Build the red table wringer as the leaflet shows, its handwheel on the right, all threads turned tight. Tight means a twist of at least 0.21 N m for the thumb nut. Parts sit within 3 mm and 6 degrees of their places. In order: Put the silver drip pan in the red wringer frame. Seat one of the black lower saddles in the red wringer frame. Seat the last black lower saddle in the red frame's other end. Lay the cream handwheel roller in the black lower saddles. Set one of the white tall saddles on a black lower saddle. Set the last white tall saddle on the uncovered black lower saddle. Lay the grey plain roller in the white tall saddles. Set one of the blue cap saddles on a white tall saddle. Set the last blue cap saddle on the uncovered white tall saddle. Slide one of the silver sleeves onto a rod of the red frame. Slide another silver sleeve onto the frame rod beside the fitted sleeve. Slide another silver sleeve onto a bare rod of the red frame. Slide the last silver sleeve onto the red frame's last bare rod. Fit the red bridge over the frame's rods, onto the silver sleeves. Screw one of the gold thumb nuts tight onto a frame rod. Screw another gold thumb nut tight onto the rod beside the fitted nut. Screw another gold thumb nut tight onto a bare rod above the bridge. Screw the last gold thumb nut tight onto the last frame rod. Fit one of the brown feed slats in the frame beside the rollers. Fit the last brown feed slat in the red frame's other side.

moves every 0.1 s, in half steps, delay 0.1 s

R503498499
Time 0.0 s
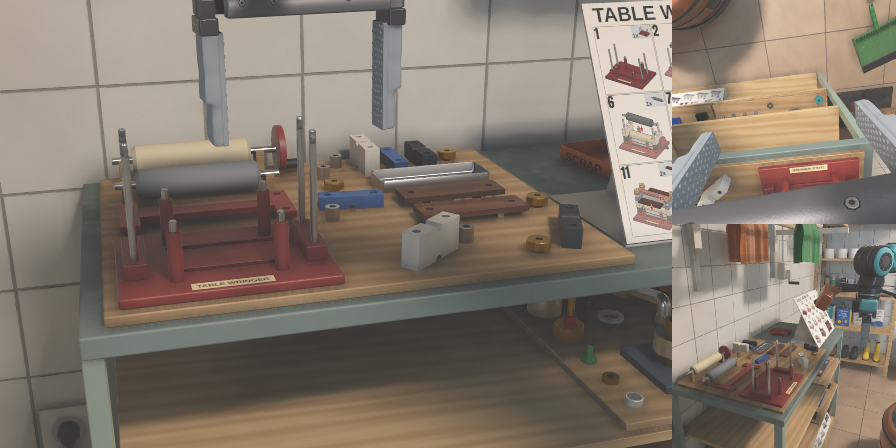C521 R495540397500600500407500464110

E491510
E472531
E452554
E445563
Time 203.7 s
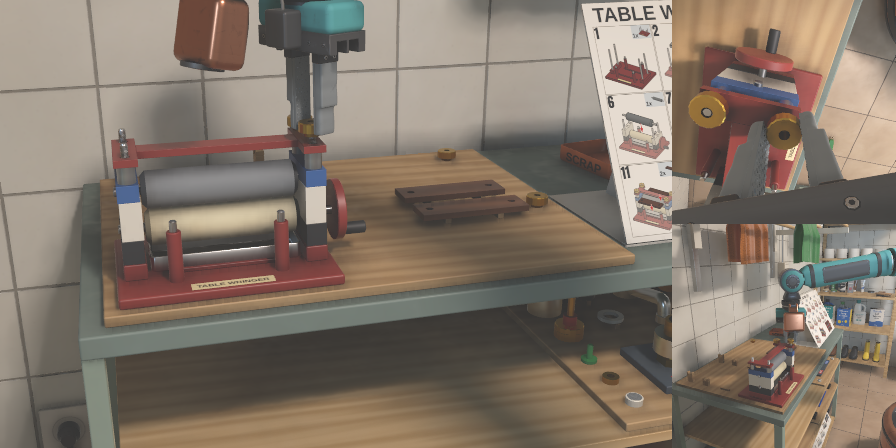C521 R494558468500600499567499426026

R501502499501500501500
hold
hold
hold
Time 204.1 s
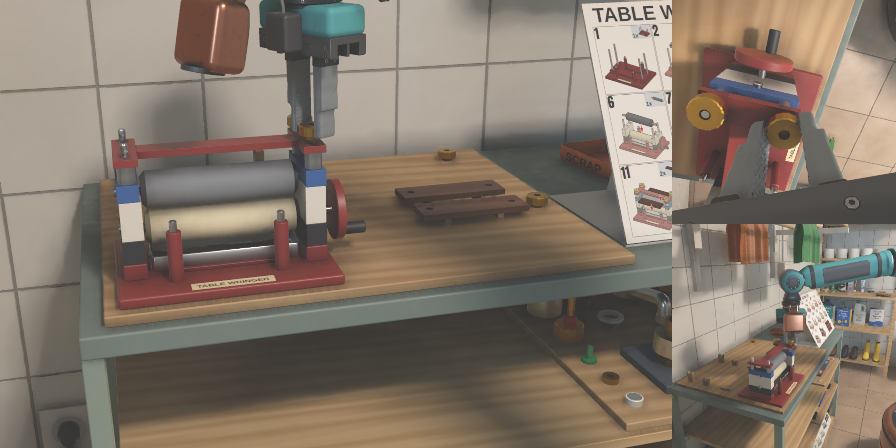C521 R494558468500600500567500426026

R501502499500544500500
R501502499500588500500
R501500498500624500500
R501500498500638500500
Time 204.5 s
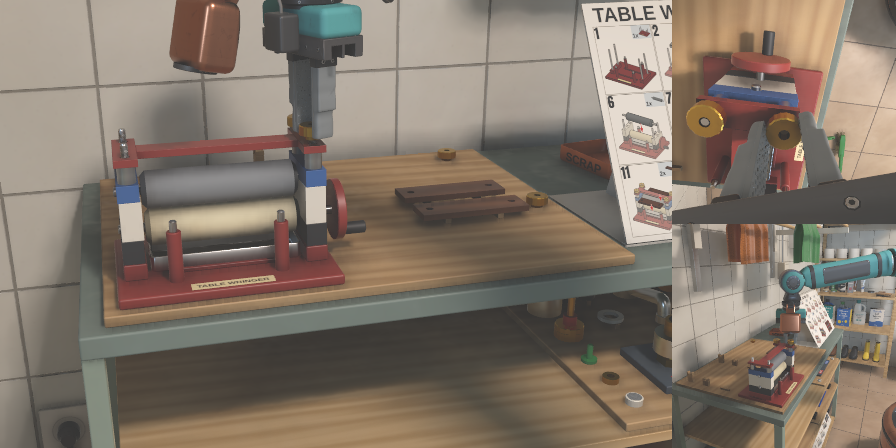C521 R494558468500600500536500407026

R503500499500642500500
R502500500500644500500
R502500500500644500500
R502500500500644500500
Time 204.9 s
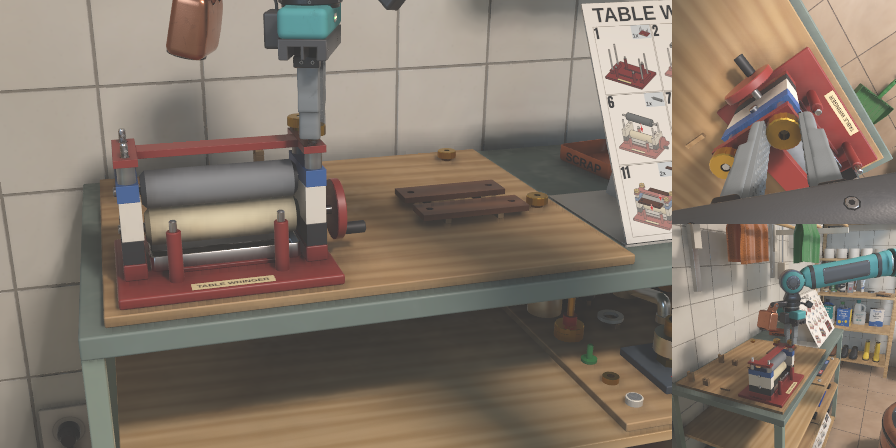C521 R494558468500600499469499405025

R502500499500644500500
R500500500502644499500
R501500501501644499500
R502502501502644501500
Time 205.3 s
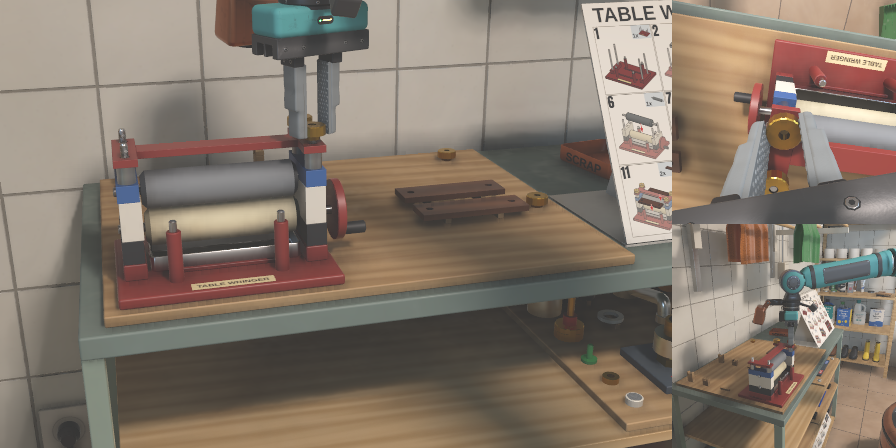C521 R493558468500600500410500456025

R502502501502644501500
R502502500502644500500
R502502500500644500500
R502502501500646500500
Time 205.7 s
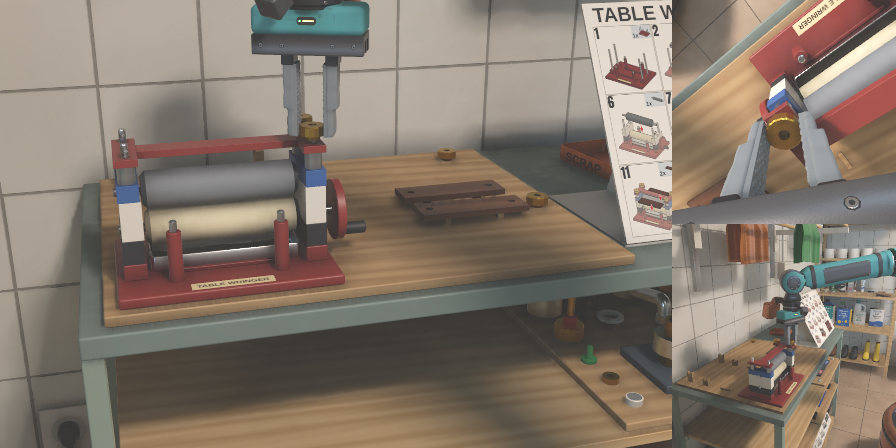C521 R493558468499600500406499534025

R503502501500646500500
R503502500500644500500
R503502500500644500500
R503502499500644500500
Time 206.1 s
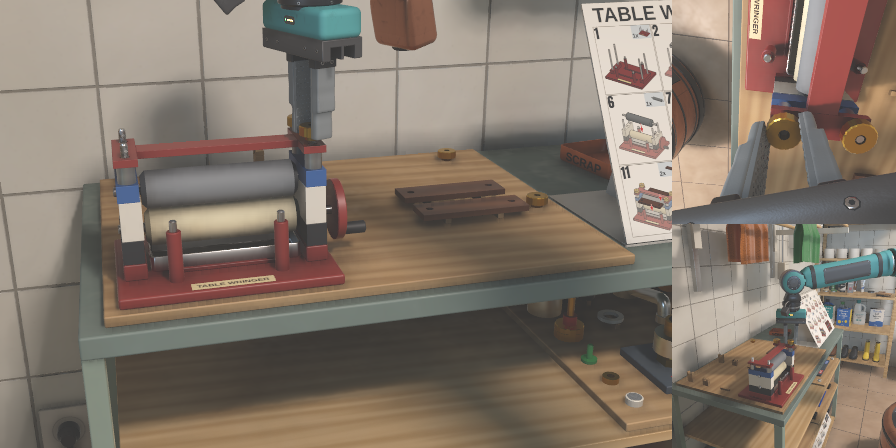C521 R493558468500600501459499591025

R504502499500644500500
R504502500500638500500
R504502500500600500500
hold
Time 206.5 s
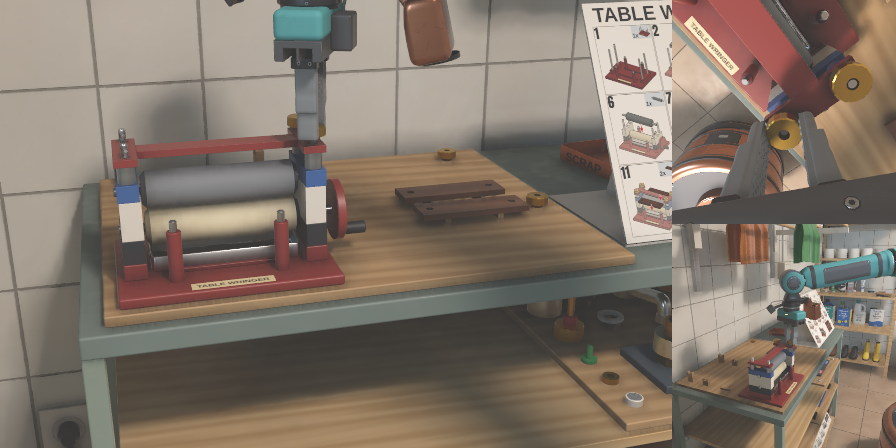C521 R493558468500600501535499594025

hold
R504500500500508500500
hold
hold
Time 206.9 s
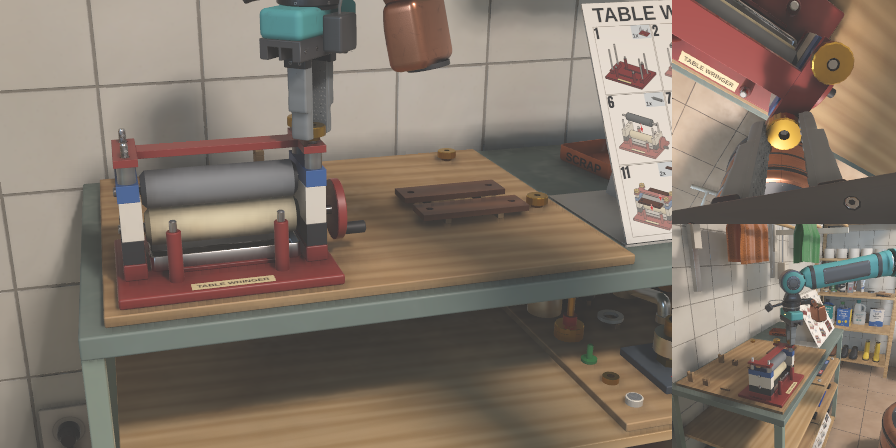C521 R493558468500600500550500587025

hold
R502496499
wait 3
R503498498500454500511
R504500500500408500500
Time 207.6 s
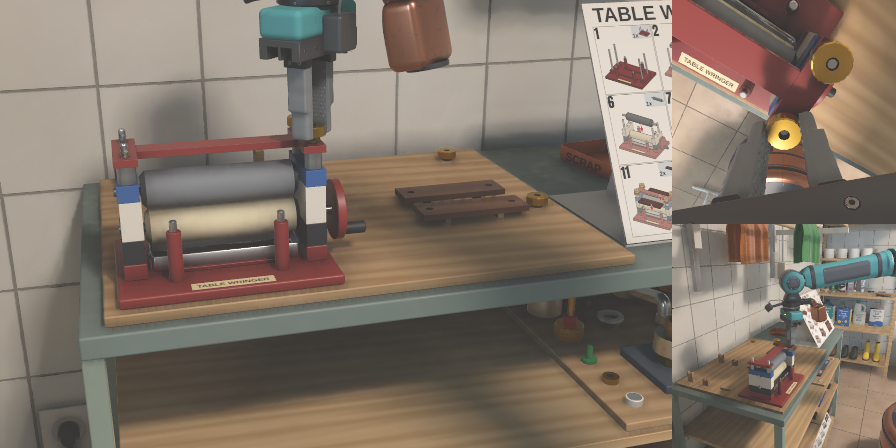C521 R493558468500600500549499587025

R504500500500372500500
R502500499500358500500
R502498498500354500500
R500498498500352500500
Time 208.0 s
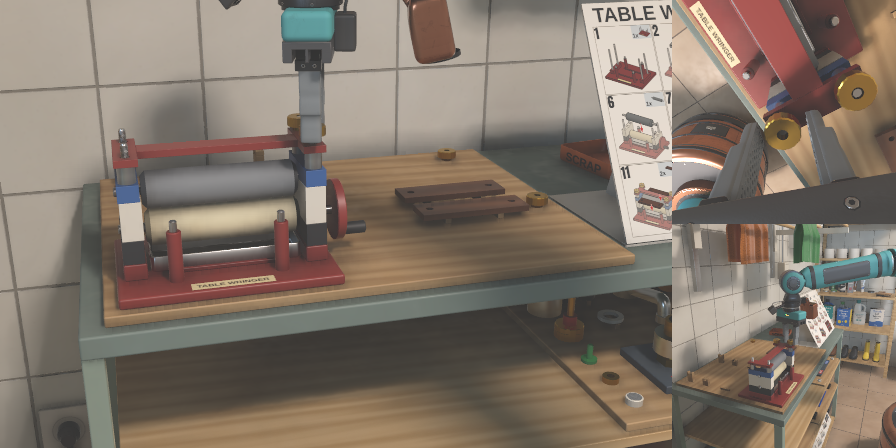C521 R494559468500600500484500599036

R502496499500352500500
R503496499502352501500
R503496500502352501500
R502496499501352502500
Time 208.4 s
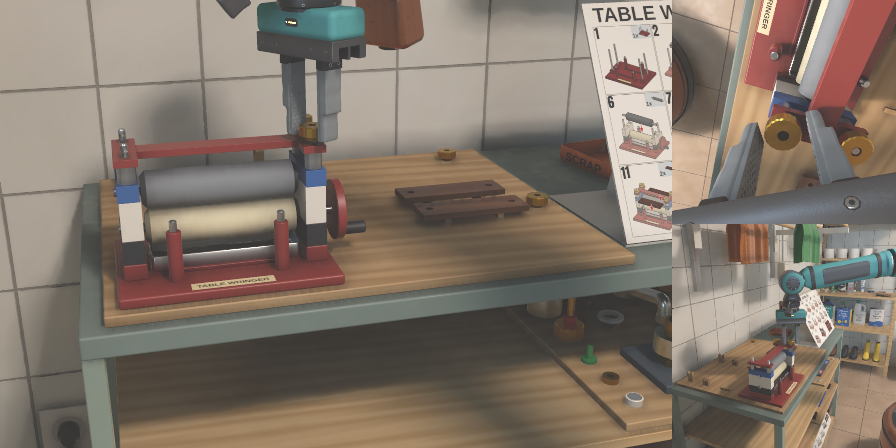C521 R493559468500600500416500555036

R502498499500352500500
R501498498500352500500
R502498498500352500500
R502496498500354502500
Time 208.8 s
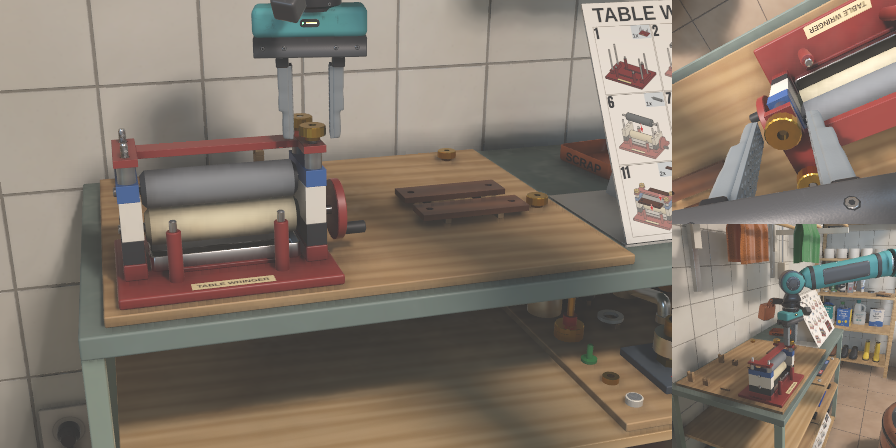C521 R493559468500600500403500475036

R503496499499354502500
R503496499499352502500
R503496500500352500500
R502496499500352500500
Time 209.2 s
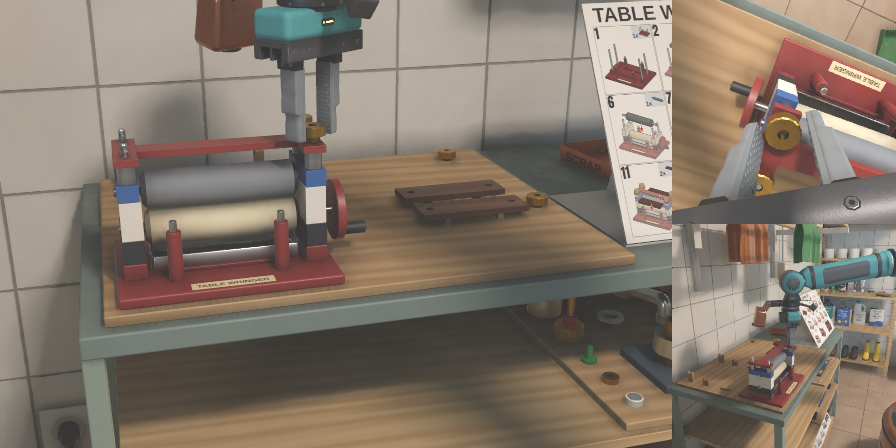C521 R493559468500600500453500412036

R502496499500352500500
R502496498498352500500
R502498498498352500500
R502498499498352501500
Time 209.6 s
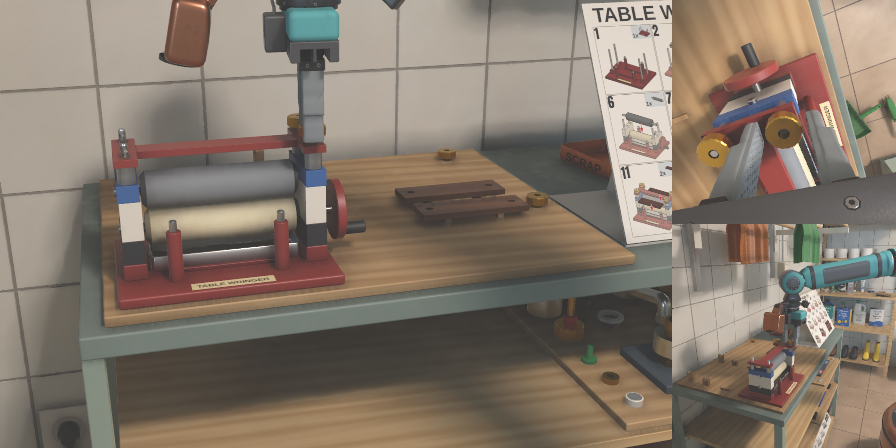C521 R493558468500600500533500406036

R503498499499352502500
R503496500500354500500
R503496500500354500500
R502496499500352500500
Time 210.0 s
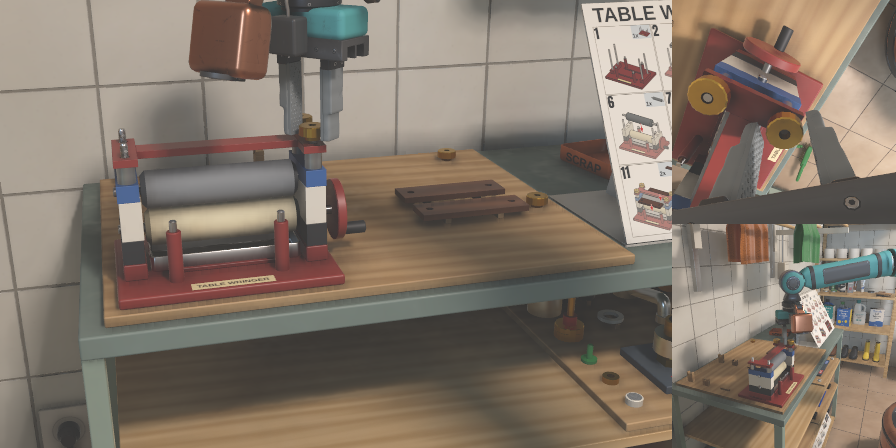C521 R493558468500600500592500460036

R502498499500352500500
R502496498500360500500
R502496498500398498500
R503496499501450498486
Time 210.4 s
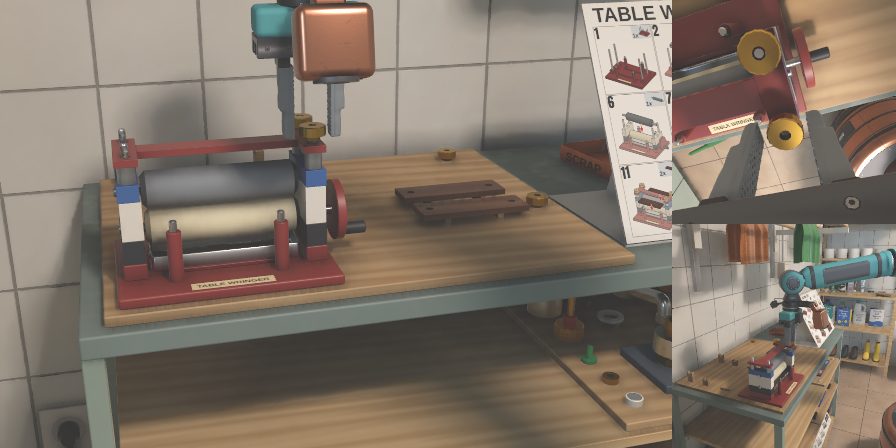C521 R493558468500600500592500539036

R503498499500524500500
R501498498500584500500
R501498498500624500500
R501498498500642500495
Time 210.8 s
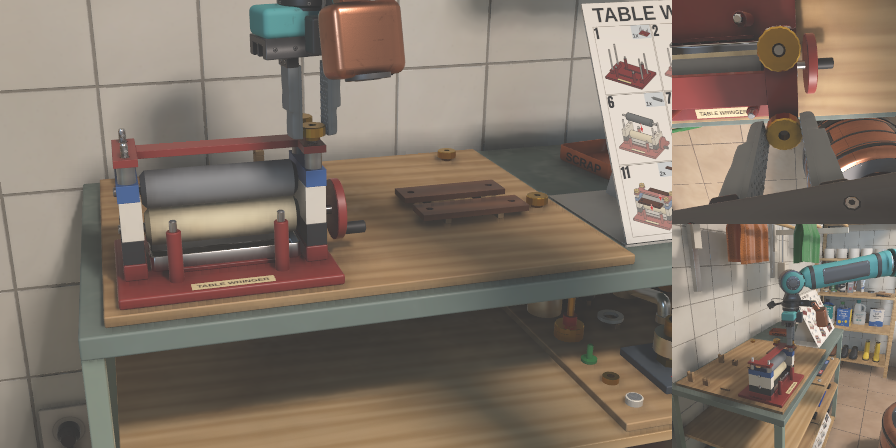C521 R493558468501600500596499527027

R500498498500648502500
R500498498500648502500
R500498498500648502500
R499498498501648502500
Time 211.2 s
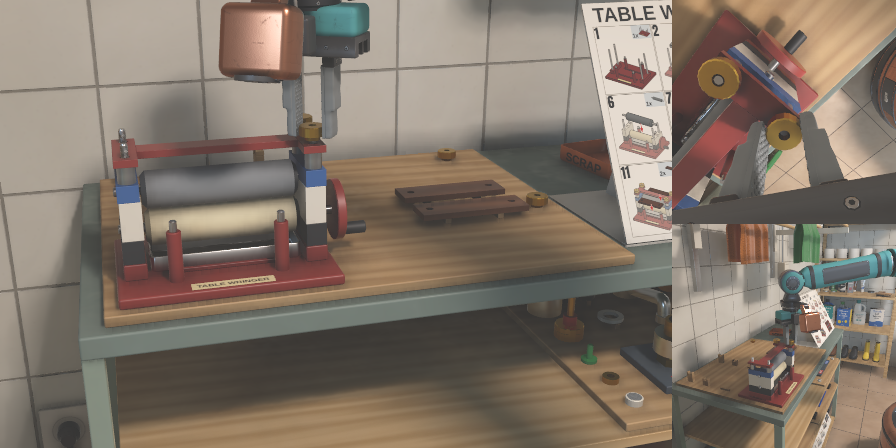C521 R494558468501600499586499449027

R499498498501648502500
R499498499501648501500
R500498500502650501500
R503498499500648500500
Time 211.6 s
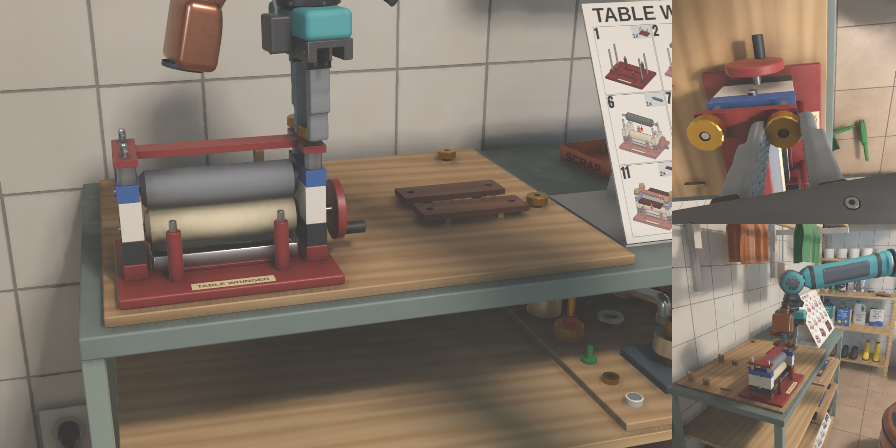C521 R493558468500600499521499402026

R502498498500648500500
R502498498502648500500
R503498497502648499500
R503498498501648502500
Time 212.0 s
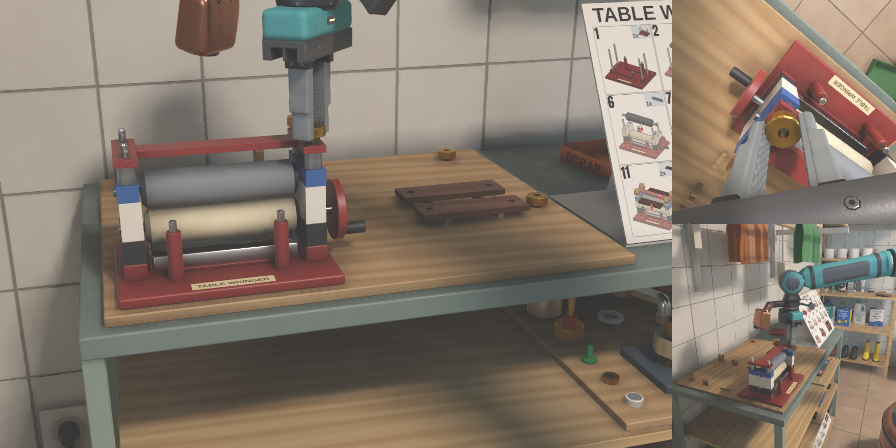C521 R493558468500600500442500419026

R503498497500648500500
R502498497500648500500
R502498496500648500500
R501498496500648500500
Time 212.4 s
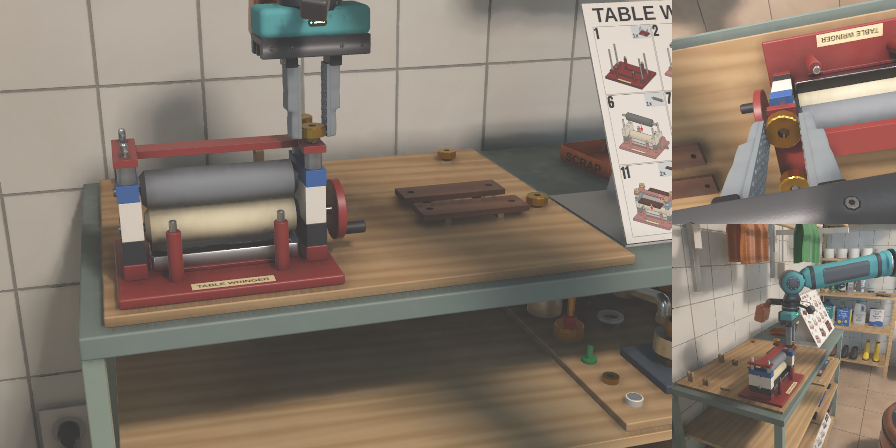C521 R493558468499600500401499488026

R500498496500648500500
R499498496500648500500
R498498496500646500500
R498498497500646500500
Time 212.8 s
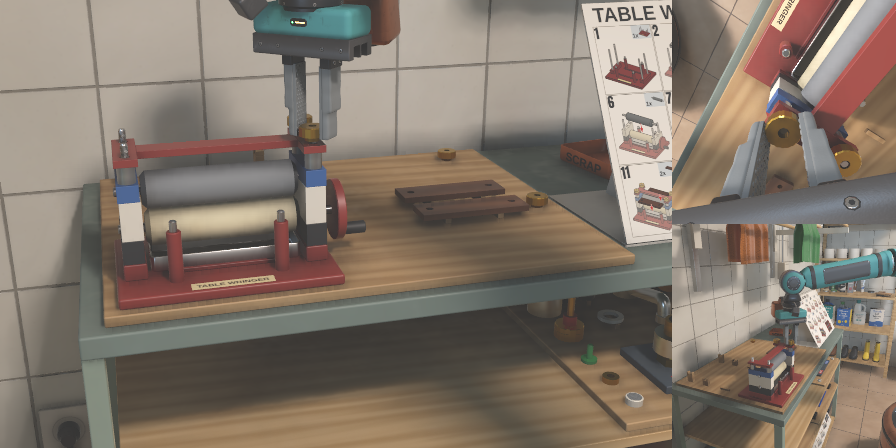C521 R494559468500600501424499565026

R500498497500648500500
R499498497499648502500
R499498497499648502500
R498498498500640502500
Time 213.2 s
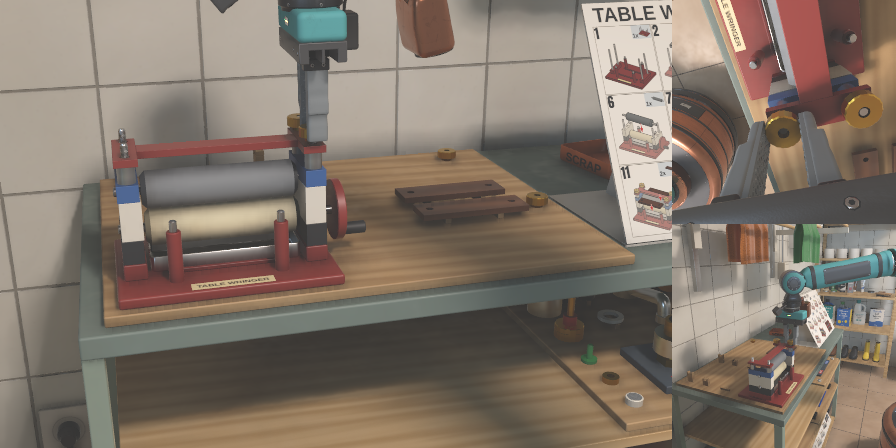C521 R494559468501600501497499600026

R498498498500602502500
hold
hold
hold
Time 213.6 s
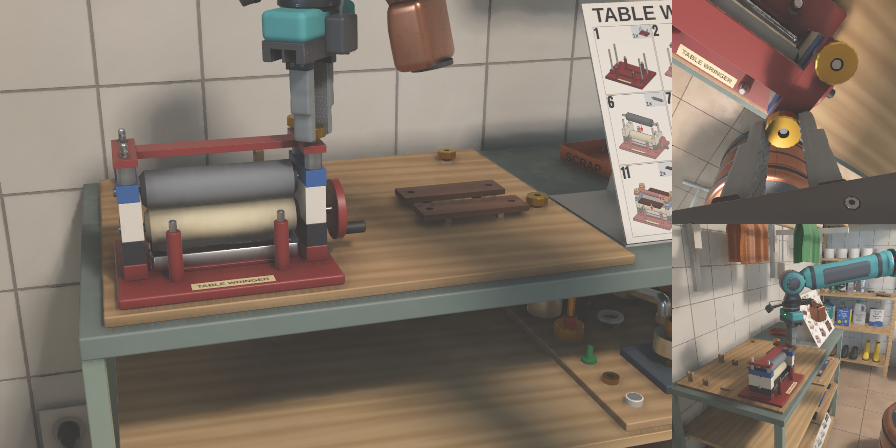C521 R494559467501600500548499588025

hold
hold
R502498499500500500500
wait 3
R502496499500500500500
hold
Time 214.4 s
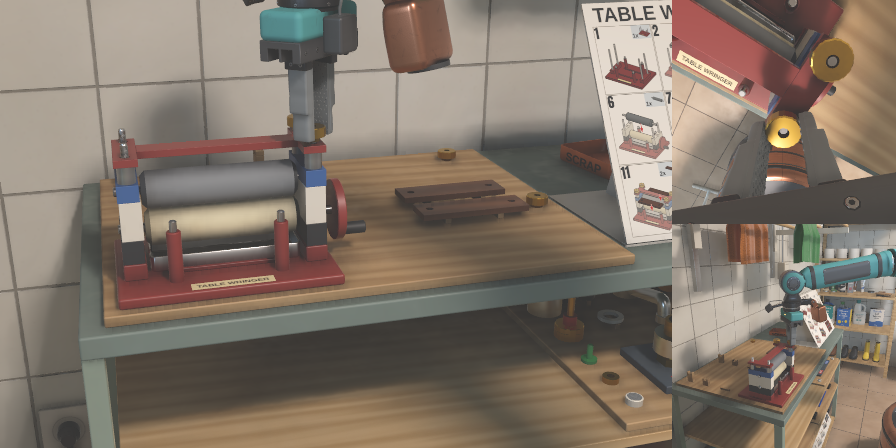C521 R494559467501600500551499586025

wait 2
R500498500501456502511
R498498501499414503500
R498498501499378503500
R500498500500362500500
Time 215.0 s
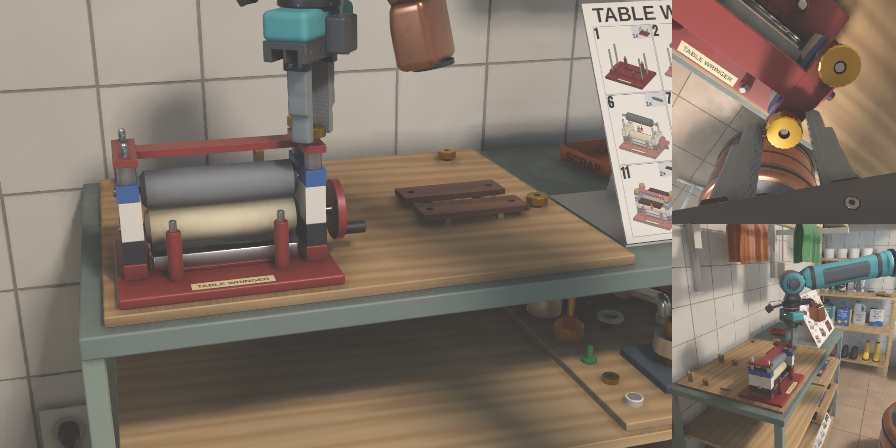C521 R493559468500600500526500597036

R502496500500356500500
R502496498502352500500
R502496499500352500500
R503498499502352501500
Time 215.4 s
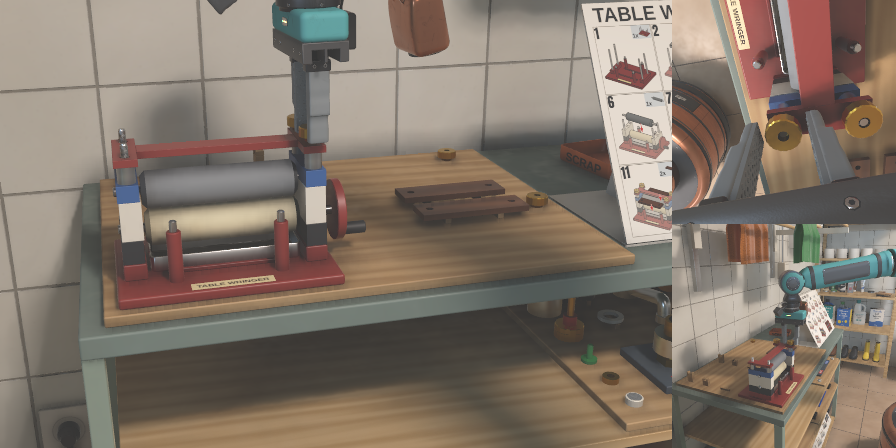C521 R493559468500600500449500586037

R501498498500352500500
R502498499501352502500
R502496499501352502500
R504496499501352502500
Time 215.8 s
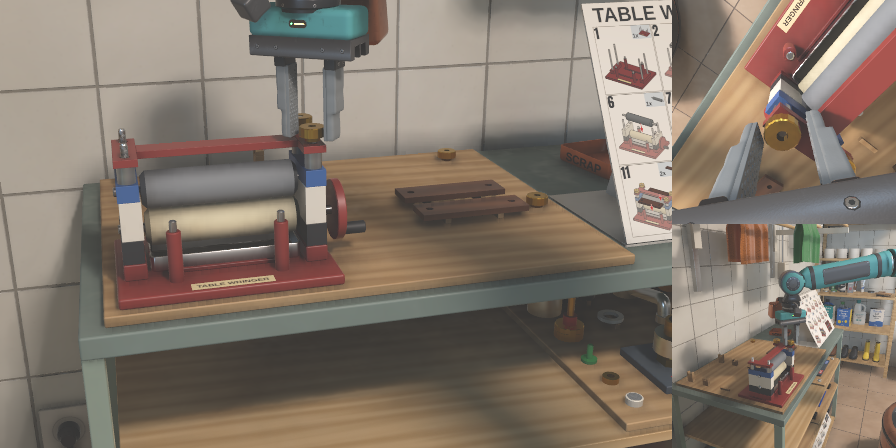C521 R493559468500600500402500520037

R504496498500352500500
R502498498500354500500
R503498499500354500500
R503496499499352502500
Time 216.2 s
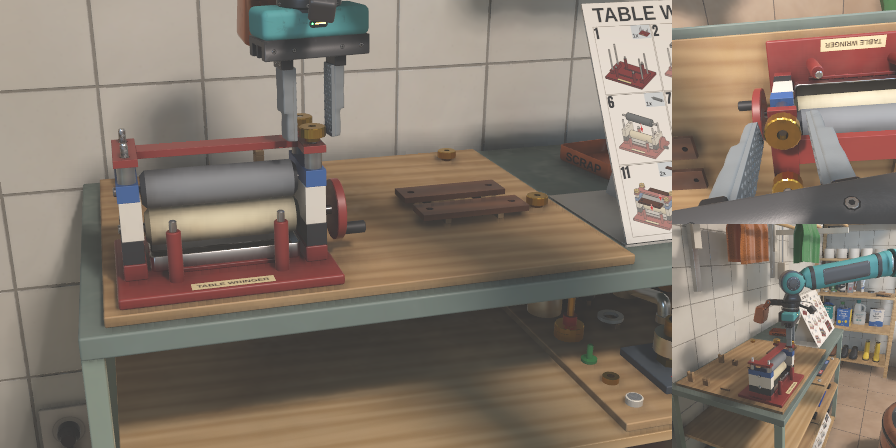C521 R493559468500600500419500442037

R503496500499352501500
R502496499498352501500
R502498499500352500500
R502498500500352500500
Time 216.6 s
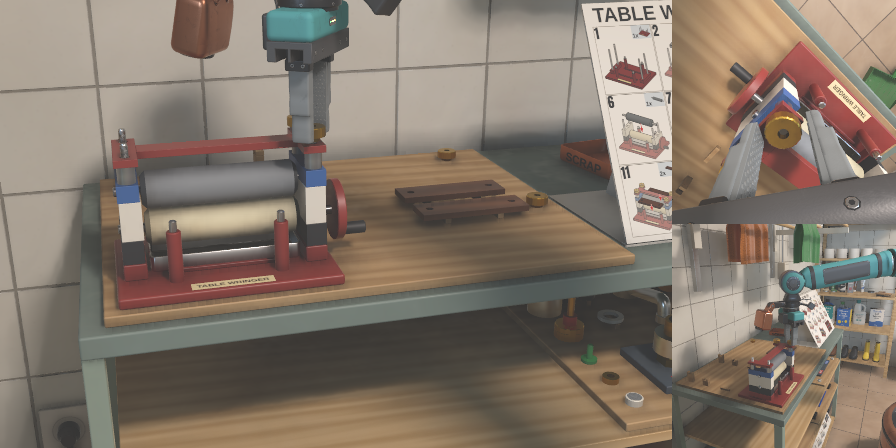C521 R493559468500600500488500401037

R504498498500352500500
R502496498500352500500
R503496499498354499500
R503496500498354499500
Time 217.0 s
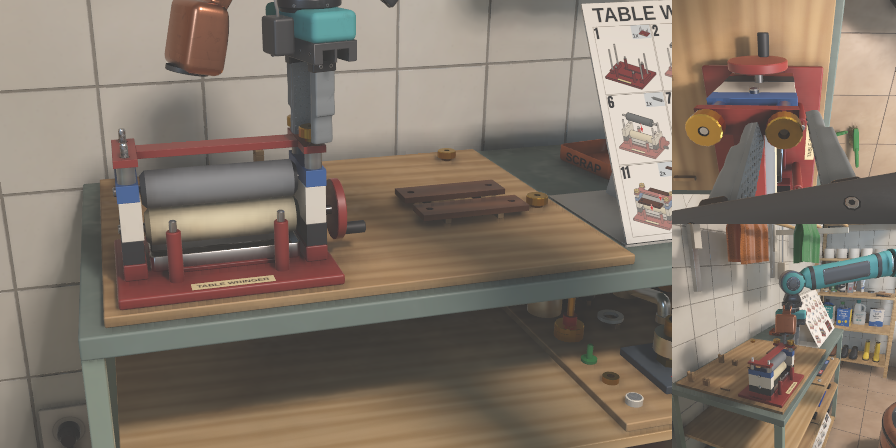C521 R493559468500600500565500424037

R503498500499352499500
R502498499500352500500
R502498499500352500500
R502496498500356500500
